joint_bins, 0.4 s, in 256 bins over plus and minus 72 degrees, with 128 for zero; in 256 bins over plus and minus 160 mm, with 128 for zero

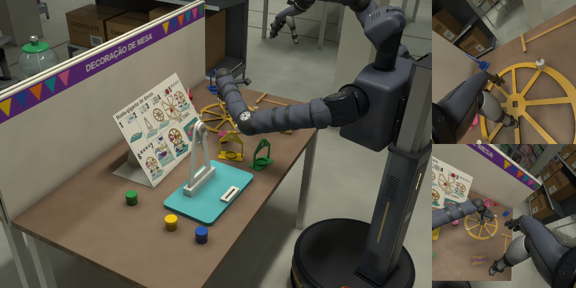R joints 133 5 -82 83 -82 98 -99, 435 82 432, -5 4 -100, 100 -1 -5, 96, tips 15 -12 123, 21 106 124, 4 106 125, -13 107 122, -28 104 102. L joints 66 27 -54 67 74 -67 -22, 675 131 59, 0 0 -100, -63 78 0, 93, tips 15 7 124, 23 -100 126, 6 -101 125, -10 -40 66, -21 -39 60. Torso joints 574. Base. Camera -597 1481 1049, 59 -59 -54, -70 -71 0

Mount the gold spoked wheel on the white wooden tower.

128 128 128 128 128 128 128 255 128 128 128 128 128 128 128 128 128 128 128 128 128 128 128 124 127 128 125 127 132 125 249 128 128 128 128 128 128 128 128 128 128 128 128 128 128 128 128 128 128 128
